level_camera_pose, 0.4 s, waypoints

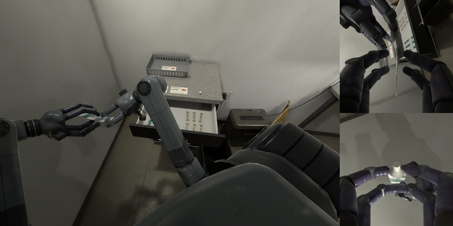R -273 474 389, -82 56 -13, -14 -42 -90, 28, tips 22 -22 157, 22 25 156, -22 7 156, -22 -6 155. L -332 472 389, 66 44 61, -26 89 -37, 31, tips 22 25 176, 22 -26 176, -22 -26 176, -22 26 176. Camera 812, 0 75 66, 100 0 0
R432618347418556487486458410028t500500500i500500500m500500500r500500500 L417618347566544561474589463031t500500500i500500500m500500500r500500500

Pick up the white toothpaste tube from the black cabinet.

R432618347418556487485458410014t500516491i498477488m500481487r500520487 L417618347566544561474589463016t500490500i500508500m500508500r500492500
